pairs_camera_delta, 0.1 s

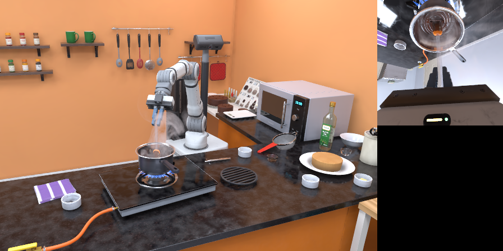R -136 -12 1321, -16 90 -41, 98 9 -18, 11. Base. Camera 740, 2 -94 -33

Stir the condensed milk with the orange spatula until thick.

position x=-7 y=+11 z=-34 rotation rx=-0.4 ry=+0.0 rz=+0.0 grip=-11
